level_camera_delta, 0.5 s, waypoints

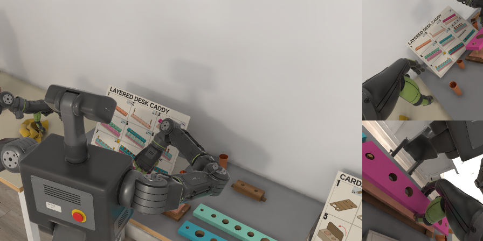R -91 1211 1368, -26 96 12, -54 -4 -84, 51, tips 14 13 124, 23 79 125, 6 80 125, -10 43 56, -22 41 51. L -479 1118 1577, 32 94 16, -78 35 -52, 70, tips 15 -5 124, 24 -89 125, 6 -90 125, -10 -40 66, -21 -39 59. Base. Camera 1300, 3 57 82, 100 -4 0

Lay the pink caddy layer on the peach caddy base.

R500512500500500500486t501530493i499485497m500487497r500499500l500500500 L500500500500500500501t500501500i500500500m500500500r500499500l500500500 B500500500
